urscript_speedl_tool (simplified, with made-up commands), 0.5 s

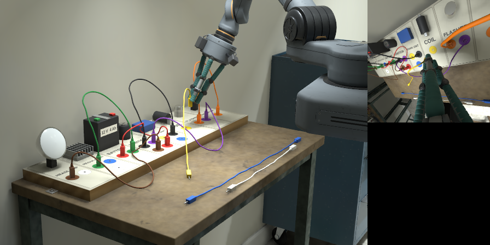R 38 455 1758, -43 89 -13, 19 23 95, 14. Base. Camera 585, 0 29 96, 100 -1 0

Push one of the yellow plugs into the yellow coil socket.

speedl(in_tool([-0.004, 0.009, 0.031, 0.00, 0.00, 0.00]), a=5)
rq_move(254)
set_base([0.000, 0.000, 0.000])
